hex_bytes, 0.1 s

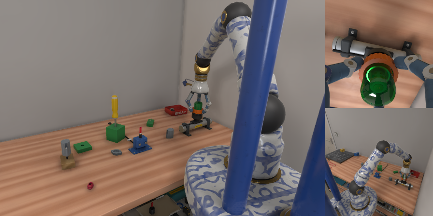R 193 390 1089, 0 100 1, 95 0 33, 52, tips 0 -34 146, 29 17 146, -30 17 146. Base. Camera 506, 1 34 94, 100 -4 0

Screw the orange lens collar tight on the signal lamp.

800800800816807A96BC0800800800800800800800800800800800800
